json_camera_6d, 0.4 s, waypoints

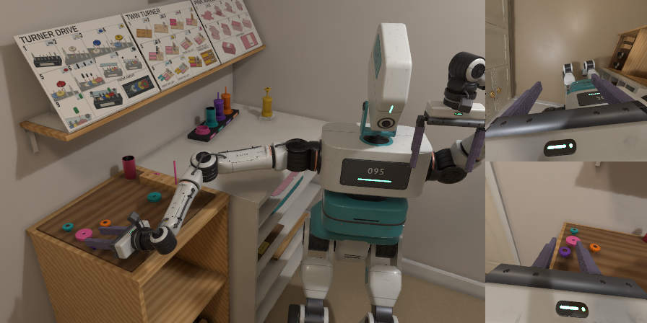R -449 230 1273, -88 4 46, 40 -44 80, 50. L 519 7 1086, -1 88 48, -99 -8 13, 128. Base. Camera 876, 0 -88 -48
{"right": {"position": [-0.449, 0.230, 1.273], "rotation": [-0.235, -0.898, -0.372, 0.403, -0.438, 0.804], "gripper": 0.050}, "left": {"position": [0.519, 0.007, 1.086], "rotation": [-0.148, 0.474, -0.868, -0.989, -0.076, 0.127], "gripper": 0.128}, "base": [0.000, 0.000, 0.000]}

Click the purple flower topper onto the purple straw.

{"right": {"position": [-0.460, 0.252, 1.291], "rotation": [-0.236, -0.898, -0.371, 0.401, -0.438, 0.804], "gripper": 0.050}, "left": {"position": [0.519, 0.008, 1.086], "rotation": [-0.148, 0.474, -0.868, -0.989, -0.076, 0.128], "gripper": 0.128}, "base": [0.000, 0.000, 0.000]}
